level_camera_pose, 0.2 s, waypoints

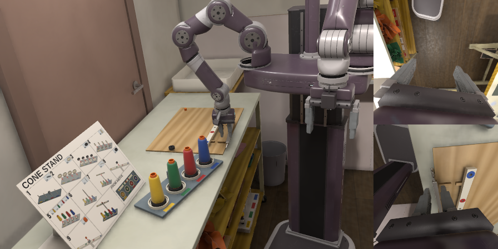R 81 731 1437, 5 98 21, -98 0 22, 27. L 316 449 832, 0 100 0, 85 0 -53, 94. Base. Camera 795, -6 42 91, 99 13 0
R520683609505598521402500522027 L579612458500600500585500447094 B500500500

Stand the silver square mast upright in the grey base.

R524687622505598520402500522027
